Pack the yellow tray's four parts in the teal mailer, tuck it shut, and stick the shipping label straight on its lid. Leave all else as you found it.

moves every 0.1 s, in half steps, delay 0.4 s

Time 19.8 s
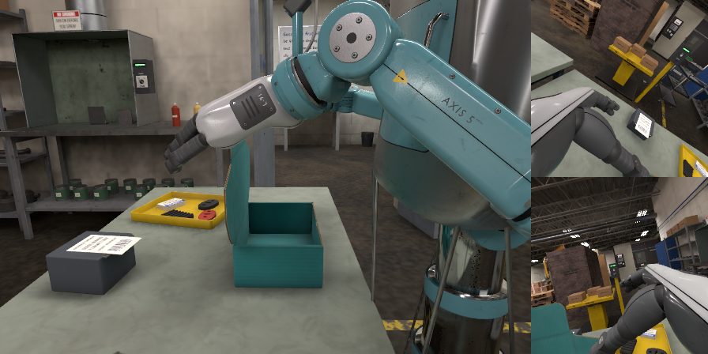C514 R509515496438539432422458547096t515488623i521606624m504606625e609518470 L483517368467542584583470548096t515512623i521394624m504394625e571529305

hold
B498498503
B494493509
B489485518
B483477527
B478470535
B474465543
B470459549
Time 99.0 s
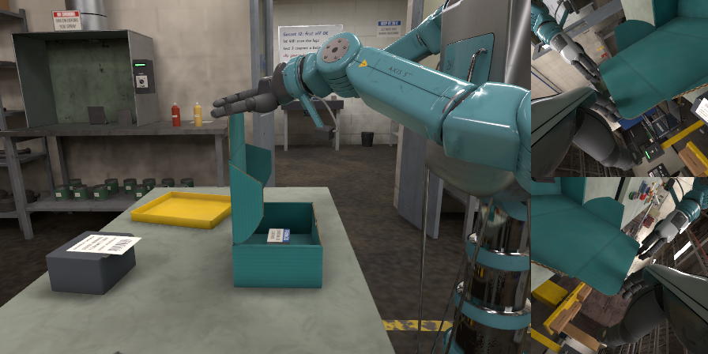C514 R486510465404524516483498401064t515507625i520586625m504587626e579499540 L482510408403524496504502400064t515492625i520414625m504414625e570515329

R537528499502502520500i503500500e550546491 L536530497500498519500
R534538498503502517500 L534538498498498515500
R529548499504502511500 L529548499496498512500
R523550500504502507500 L524552497496500509500
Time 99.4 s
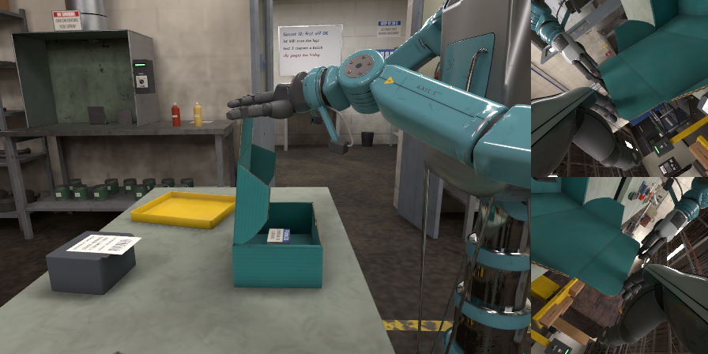C514 R493511465402513516484497401065t515507625i519586625m504587626e587506540 L489511407401513496504504400064t515493625i519414625m504414625e581521329

R521546499503500505500i504500501 L521548497i504499501
R516548500 L518548499
R510550501 L509550499
R503550501i501500500 L503550501i501501500
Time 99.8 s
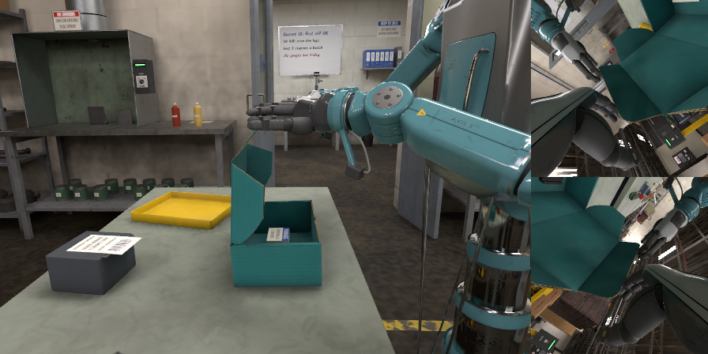C514 R500516464401502516484495401064t515507625i520586625m504587626e595514537 L496516407400502496504505400064t515493625i520414625m504414625e592526332

R500546500 L500546500
R498540501i500499500 L497540499
R496534500i499499500 L495534499i499501500
R496520500i499499500 L495522499i499501500
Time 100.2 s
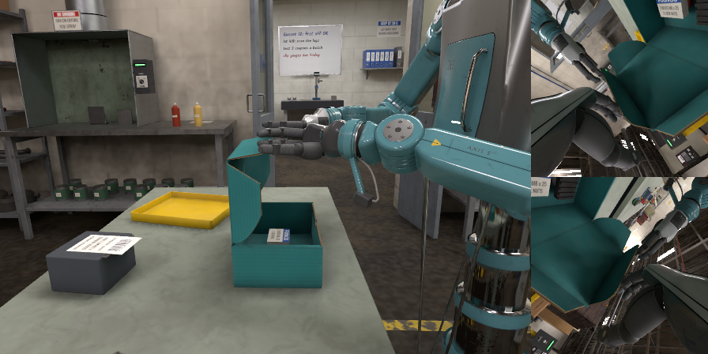C514 R504527464401500516484495401065t515507625i523587626m504587626e606522531 L500527407400500496504504400064t515493625i523413626m504414625e603531337

R498508501i499499499 L497508499i499501499
R498502501
hold
Li501501500
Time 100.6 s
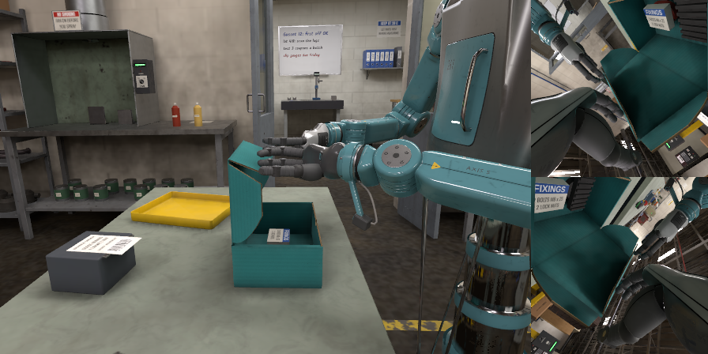C514 R503535464401500516484495401065t515507625i522586626m504587626e610527525 L500535407400500496504504400064t515493625i522413626m504414625e605532340

hold
hold
R498502501
hold
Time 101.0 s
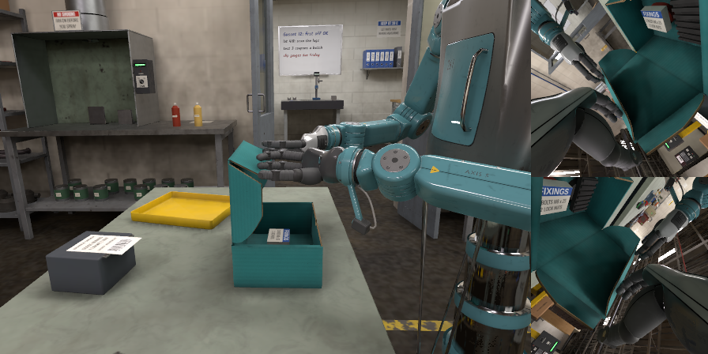C514 R503535464401500516484496401065t515507625i521586625m504587626e610527525 L500535406400500496504504400064t515493625i521414625m504414625e605532340

hold
R503474501500502500500t500501500i501498501m500498500 L502476499t500499500i500503501m500502500
R505446501498504497500t500502500i500496501m500499500 L501448497501500497500t500498500m500501500
R498432504492504486500t501512499i500490500m500496499 L491432496508500486500t500489499i500509500m500504499
R487432506486502476500t501522498i499485499m500492499 L484432496512498474500t501479498i500514499m500507499
R479446508482502471500t501524496i500486498m500491498 L479446496514498468500t501477497i500514498m500509499
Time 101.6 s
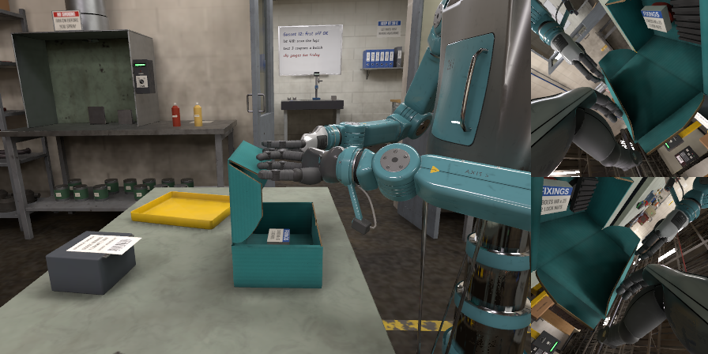C514 R503535464401500516484496401065t515507625i521586625m504587626e610527525 L500535406400500496504504400064t515493625i521414625m504414625e605532340

R479464508480502467500t499491500i500508500m500502500 L479462496514498466500t499508500i500493500m500498500
R478482506479502468500 L477480497514498466500m500495501
R477494504479504468500 L476492498515498467500t499517501
R474500504479504468500 L473500498517496466500
